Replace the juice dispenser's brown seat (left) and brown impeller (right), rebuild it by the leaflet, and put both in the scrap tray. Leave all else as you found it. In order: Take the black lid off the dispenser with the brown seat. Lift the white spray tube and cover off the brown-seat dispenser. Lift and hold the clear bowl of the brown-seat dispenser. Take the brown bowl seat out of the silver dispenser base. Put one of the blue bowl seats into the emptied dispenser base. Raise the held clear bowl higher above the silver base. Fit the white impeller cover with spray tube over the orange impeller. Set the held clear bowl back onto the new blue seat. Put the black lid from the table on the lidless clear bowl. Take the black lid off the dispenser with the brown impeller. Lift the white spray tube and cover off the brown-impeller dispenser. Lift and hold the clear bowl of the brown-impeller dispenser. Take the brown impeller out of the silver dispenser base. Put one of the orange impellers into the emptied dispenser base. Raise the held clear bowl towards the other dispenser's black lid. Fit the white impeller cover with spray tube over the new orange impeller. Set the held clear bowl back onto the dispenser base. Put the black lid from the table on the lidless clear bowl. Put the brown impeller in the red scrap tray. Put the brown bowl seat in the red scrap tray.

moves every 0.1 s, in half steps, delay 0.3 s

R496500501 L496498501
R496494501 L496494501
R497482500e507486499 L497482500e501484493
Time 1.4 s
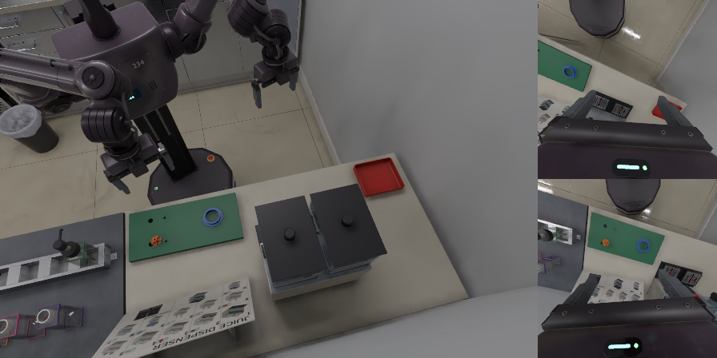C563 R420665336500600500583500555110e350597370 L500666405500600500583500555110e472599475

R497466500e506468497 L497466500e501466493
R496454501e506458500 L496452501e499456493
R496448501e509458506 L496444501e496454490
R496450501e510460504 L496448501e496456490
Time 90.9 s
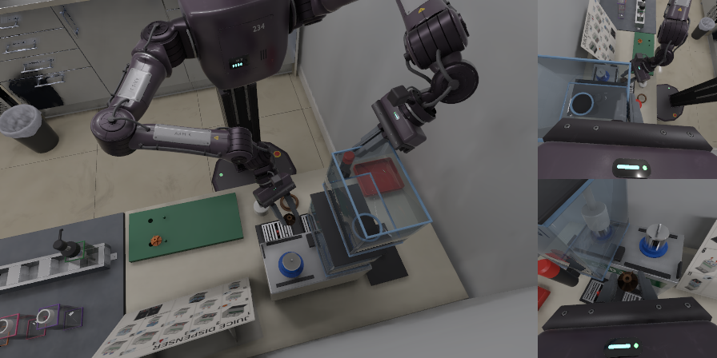C563 R512712328547567443423499436036e406640355 L543637336440579486476500597003e569591430

R551564571500466498500
R551564569500468498500
R551564569500470500500
R549564569500474500500
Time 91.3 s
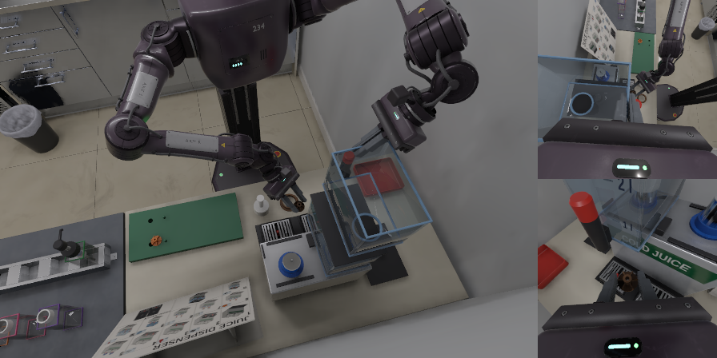C563 R524729346562567459445500416036e414646354 L543637336440579485476500597003e569591430

R548566567500476500500e567538509
R543572560500482500500
R537574550500490500500
R520570533
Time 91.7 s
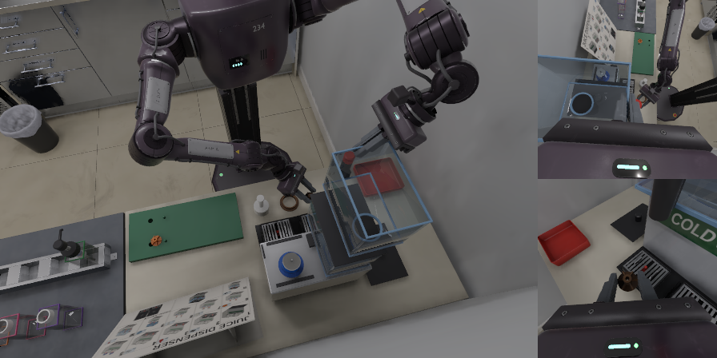C563 R534742359568567471461500408036e427654356 L543637336440579485476500597003e569591430

R507560514
R499546504500500498500e509538518
R496532501e495536515
R496514501e494522509
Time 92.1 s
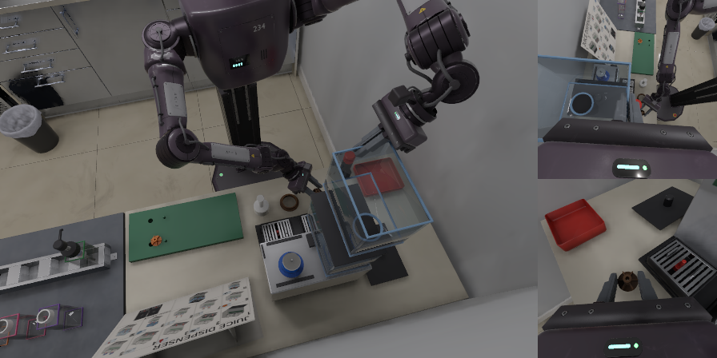C563 R541758368570567476468500405036e436665360 L544637336440579485476500597003e569591430

Re497508504
hold
hold
hold
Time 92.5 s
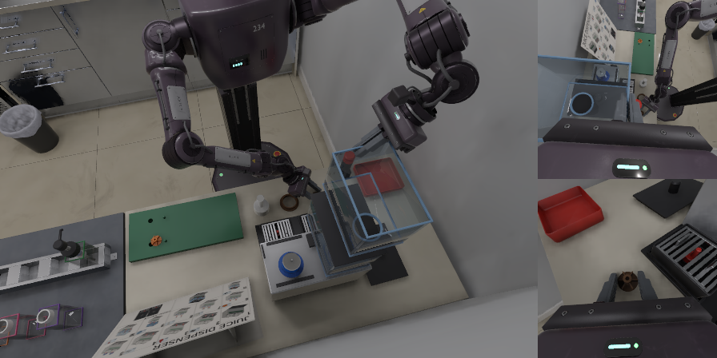C563 R541764369571567476468500405036e435669362 L543637336440579485476500597003e569591430

hold
R498498500
hold
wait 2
R498498502500500500518
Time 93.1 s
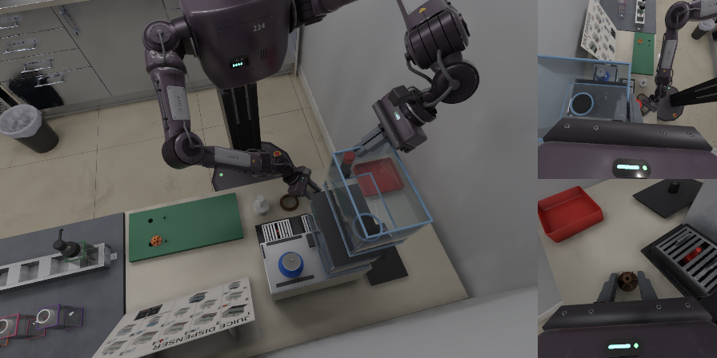C563 R541764368570567476468500405036e435669362 L544637336440579485476500597003e569591430

hold
hold
hold
hold
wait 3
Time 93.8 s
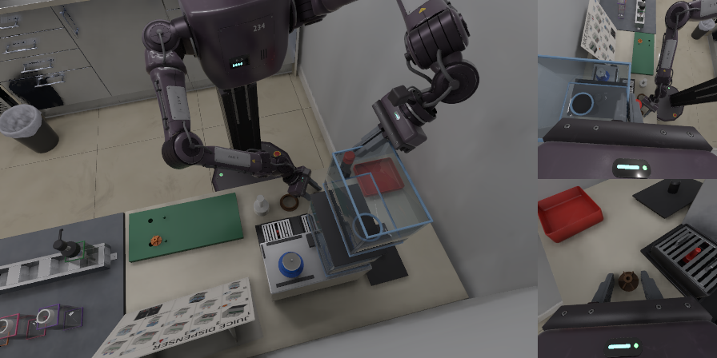C563 R541764368570567476468500405054e435669362 L543637336440579485476500597003e569591430

R489484504
R474462509
R457446502
R444438485
R433436466500500502500
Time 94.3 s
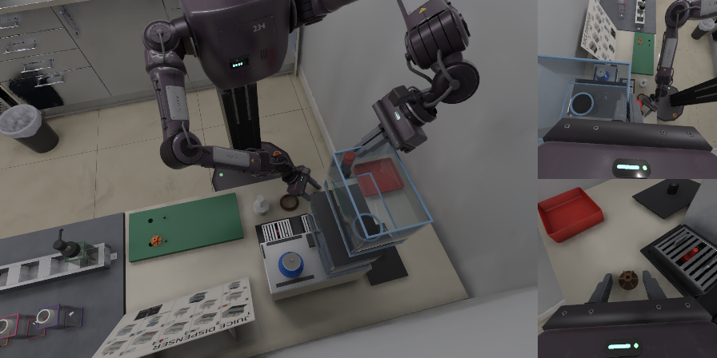C563 R539760369570567476468500405054e432667361 L544637336440579485476500597003e569591430

R428440451502502502500
R422452443502504502500
R416462440502506502500
R412470441503508505500e409474516
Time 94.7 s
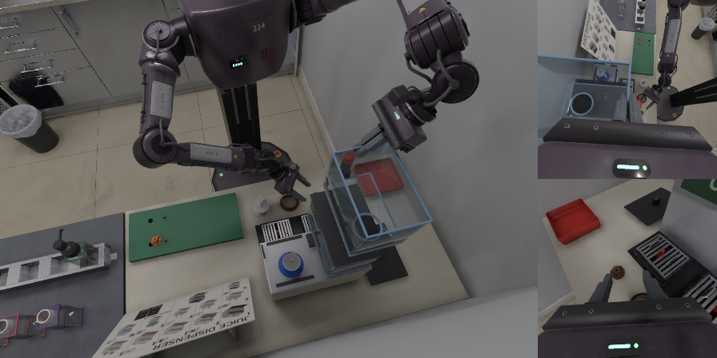C563 R525747362570568476467500406054e416655356 L543637336440579485476500597003e569591430

R409478443503508505500
R407482447503506505504
R407484447501506504500
R404488450501508504500e425488540
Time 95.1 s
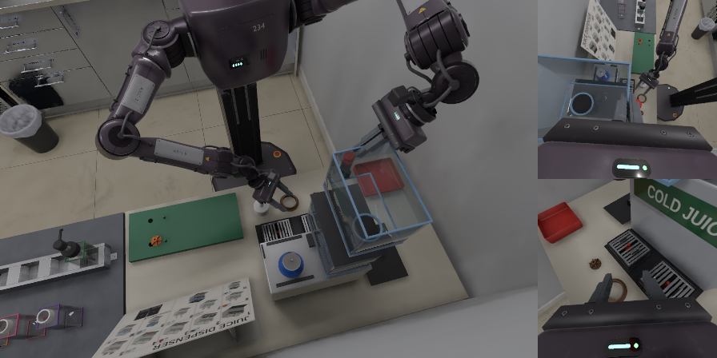C563 R505740349566570473462501408054e396648359 L543637336440579485476500597003e569591430

R399490453503508507500e428490545
R398492459503508507500e438486545
R397496465503508507500e446486544
R395500473503508507500e447490549
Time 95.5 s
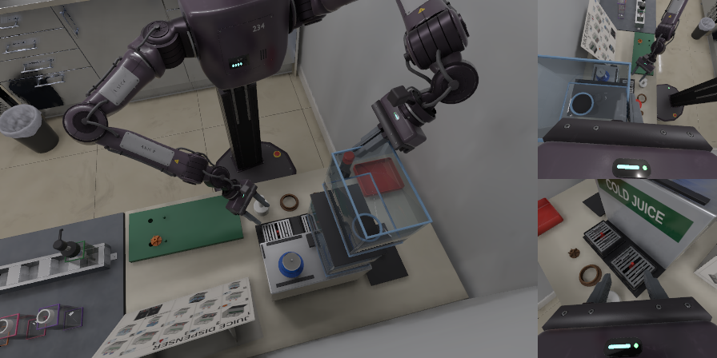C563 R483737337562573471457501410058e378644369 L543637336440579486476500597003e569591430

R394500481503510505500e448492555
R393502487503510505500e451496560
R391506492503508507500 L501496504496500499500
R391508496503508507500
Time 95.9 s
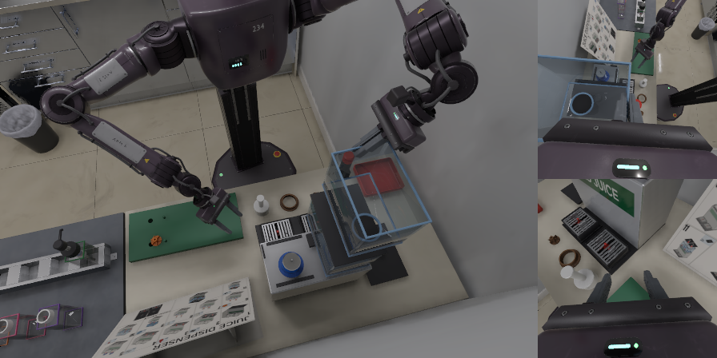C563 R460737330557576469451501413058e364641381 L543637336440579486476500597003e569591430

R391508496503508505500
R390510498503508505500
R392510499501506506500
R392512499501506506500
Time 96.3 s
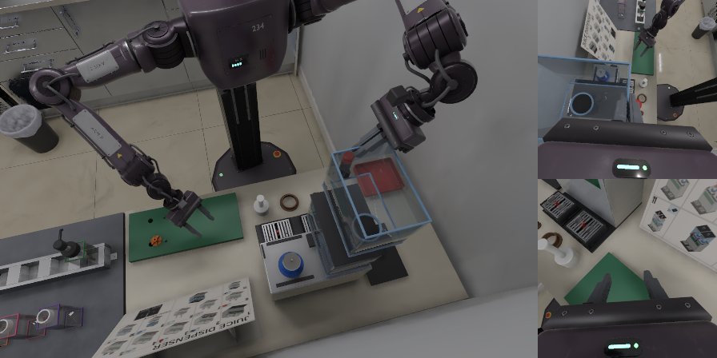C563 R435739328551579467445501416058e355640395 L543637336440579485476500597003e569591430

R392512499503506505500
R394512499502506502500e493500525
R396516498502506502500e496502518
R409520496e500502502
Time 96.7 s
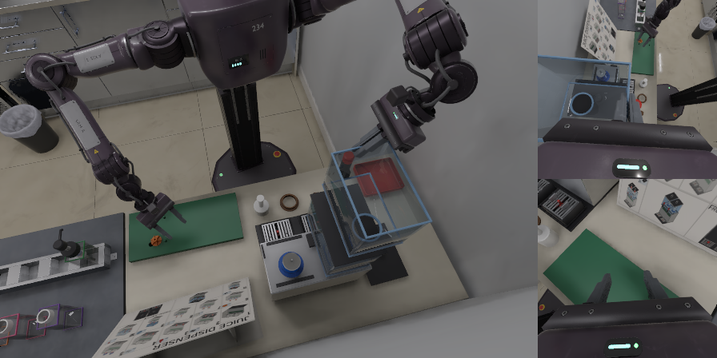C563 R407742327546582466441500419058e351638405 L543637336440579485476500597003e569591430

R430526494
R458522496500500502500
R484508499
hold
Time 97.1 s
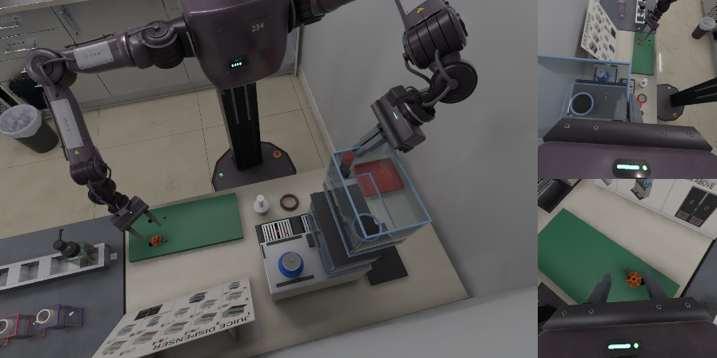C563 R390747326545582466439501421058e350638407 L543637336440579485476500597003e569591430

hold
hold
hold
hold
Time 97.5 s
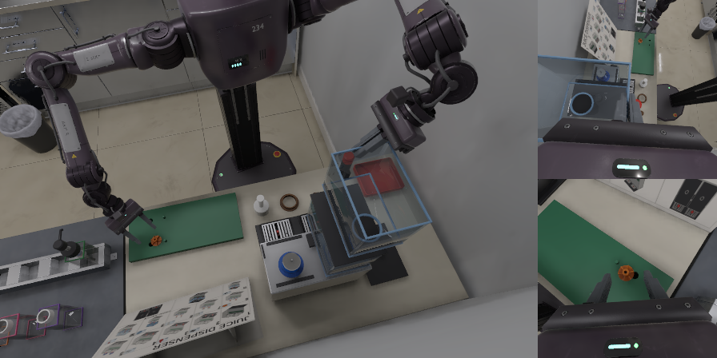C563 R388748326545583466439500421058e351638407 L543637336440579485476500597003e569591430

R504498503
hold
hold
hold
R506512501
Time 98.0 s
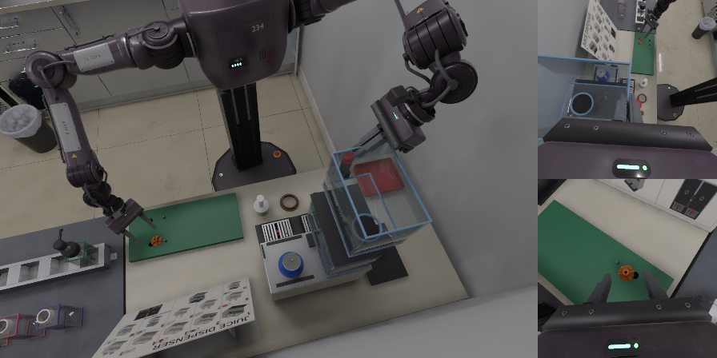C563 R388748326545583466439500421058e351638407 L543637336440579485476500597003e569591430

R513528498500498500500
R515534497
R513532496
R513528496
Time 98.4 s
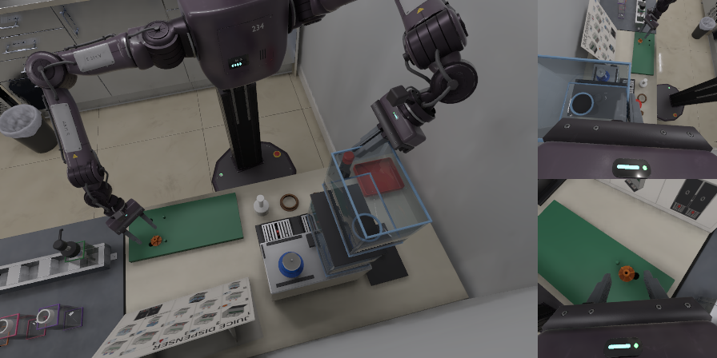C563 R389751325545583466439500421058e352639403 L543637336440579485476500597003e569591430

R511522498500500502466
R506512499
R502504500
hold
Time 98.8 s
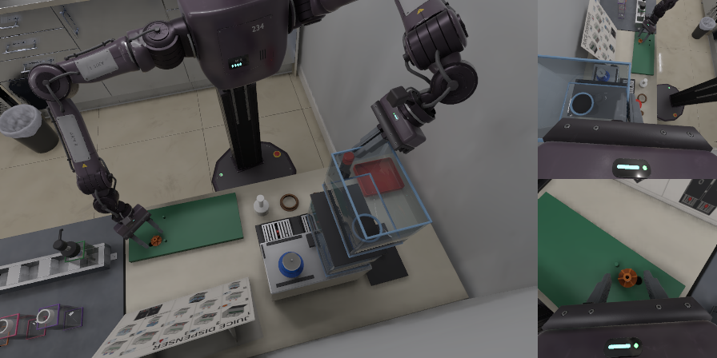C563 R392759324545583467440500420058e355641396 L543637336440579485476500597003e569591430

hold
hold
hold
hold
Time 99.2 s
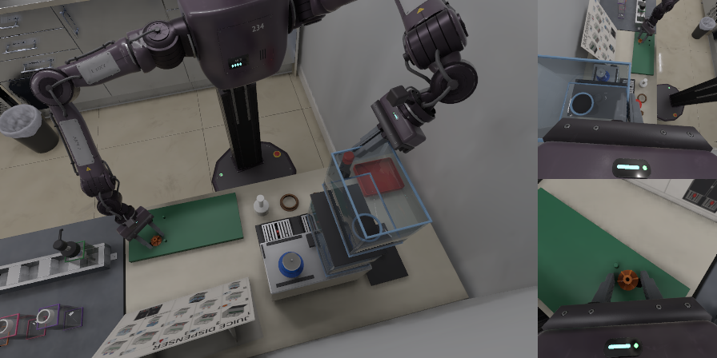C563 R392760324544583467440500420037e355641395 L543637336440579485476500597003e569591430

hold
R502476502
R504454503
R516438501
R533432497
R553428488500502500500
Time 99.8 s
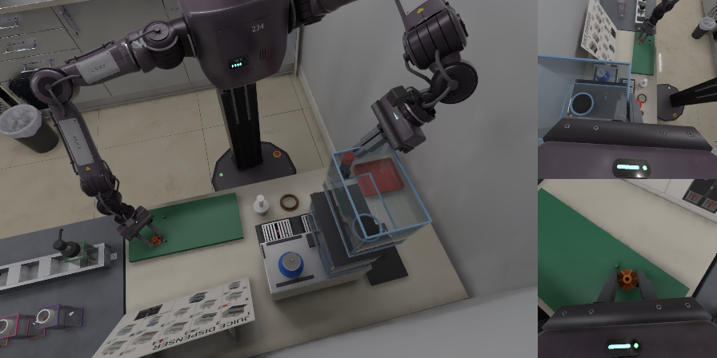C563 R392756323544583466440500420036e353640399 L543637336440579485476500597003e569591430

R573428484500506500500
R581430482500508500500
R583432482500508500500
R583432482500510500500
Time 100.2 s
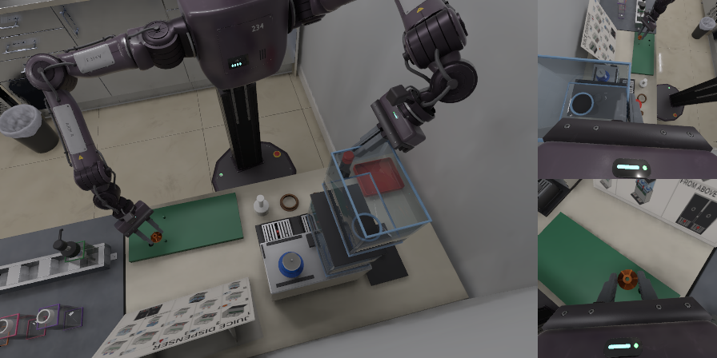C563 R401741321544583466439500421036e351638404 L543637336440579485476500597003e569591430

R584432480500512498500
R586436479500512498500
R588440479498512500500
R592448478498512500500
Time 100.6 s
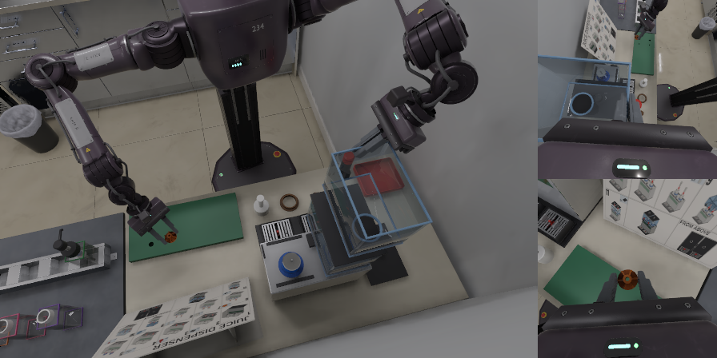C563 R422725316541583462432500427036e353638400 L543637336440579485476500597003e569591430

R594454478500512500500
R597458485500512502500
R600460491500514500500
R600460500500514500500
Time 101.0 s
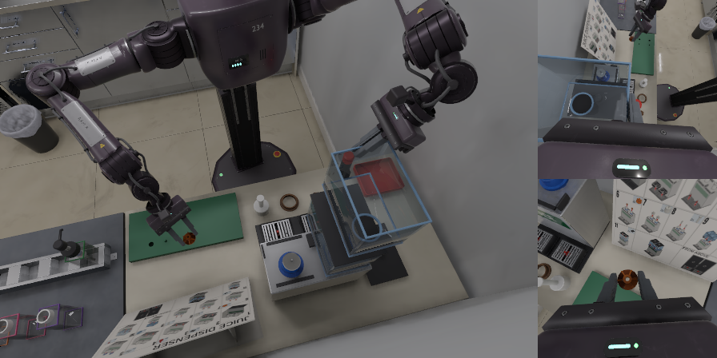C563 R443713310537583458425500434036e360638387 L543637336440579485476500597003e569591430

R598458508500514500500
R597452515500514500500e581482433
R595448517498514500500e588474438
R592452510498512500500
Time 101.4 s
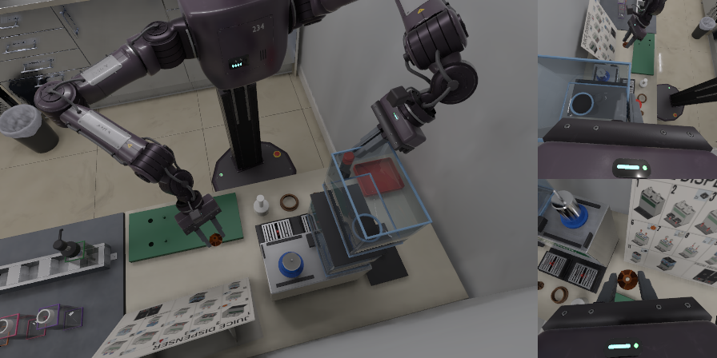C563 R462706309533583455419500441036e374637371 L543637336440579485476500597003e569591430

R590458498500512500500
R589468473500512500500
R587482452500512500500
R583496441500508500500
